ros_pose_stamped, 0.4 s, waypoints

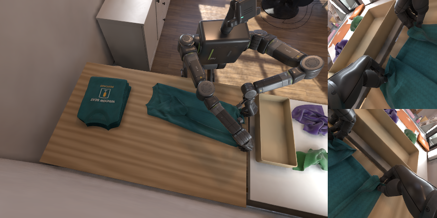R 628 71 20, -2 -15 -99, 14 98 -15, 0, tips 15 38 125, 22 53 126, 1 51 127, -13 47 122, -28 49 109. L 435 144 21, -11 -11 -99, -71 -69 15, 0, tips 16 -38 125, 21 -53 126, 6 -51 127, -13 -48 122, -28 -49 109. Base. Camera 819 -403 1070, -40 2 -92, 7 100 -1
right_pose: {position: {x: 0.6281, y: 0.0710, z: 0.0201}, orientation: {x: -0.071, y: -0.994, z: 0.077, w: 0.005}}
right_gripper: {position: 0.0000}
right_thumb: {thumb_x: 0.0147, thumb_y: 0.0384, thumb_z: 0.1253}
right_index: {index_x: 0.0224, index_y: 0.0528, index_z: 0.1260}
right_middle: {middle_x: 0.0011, middle_y: 0.0508, middle_z: 0.1271}
right_ring: {ring_x: -0.0126, ring_y: 0.0469, ring_z: 0.1217}
right_little: {little_x: -0.0280, little_y: 0.0491, little_z: 0.1087}
left_pose: {position: {x: 0.4353, y: 0.1444, z: 0.0210}, orientation: {x: 0.918, y: -0.390, z: -0.031, w: 0.071}}
left_gripper: {position: 0.0000}
left_thumb: {thumb_x: 0.0158, thumb_y: -0.0376, thumb_z: 0.1254}
left_index: {index_x: 0.0214, index_y: -0.0529, index_z: 0.1262}
left_middle: {middle_x: 0.0055, middle_y: -0.0505, middle_z: 0.1271}
left_ring: {ring_x: -0.0126, ring_y: -0.0477, ring_z: 0.1221}
left_little: {little_x: -0.0277, little_y: -0.0491, little_z: 0.1092}
base: {forward: 0.0000, left: 0.0000, turn_left: 0.000}

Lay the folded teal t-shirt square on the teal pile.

right_pose: {position: {x: 0.6269, y: 0.0664, z: 0.0550}, orientation: {x: -0.071, y: -0.996, z: 0.052, w: 0.003}}
right_thumb: {thumb_x: 0.0201, thumb_y: 0.0780, thumb_z: 0.1038}
right_index: {index_x: 0.0186, index_y: 0.0318, index_z: 0.1154}
right_middle: {middle_x: 0.0055, middle_y: 0.0367, middle_z: 0.1191}
right_ring: {ring_x: -0.0126, ring_y: 0.0471, ring_z: 0.1216}
right_little: {little_x: -0.0279, little_y: 0.0496, little_z: 0.1092}
left_pose: {position: {x: 0.4325, y: 0.1403, z: 0.0556}, orientation: {x: 0.919, y: -0.390, z: -0.019, w: 0.049}}
left_thumb: {thumb_x: 0.0205, thumb_y: -0.0774, thumb_z: 0.1046}
left_index: {index_x: 0.0189, index_y: -0.0313, index_z: 0.1160}
left_middle: {middle_x: 0.0049, middle_y: -0.0368, middle_z: 0.1197}
left_ring: {ring_x: -0.0126, ring_y: -0.0484, ring_z: 0.1220}
left_little: {little_x: -0.0277, little_y: -0.0493, little_z: 0.1091}
base: {forward: -0.0001, left: -0.0002, turn_left: 0.000}
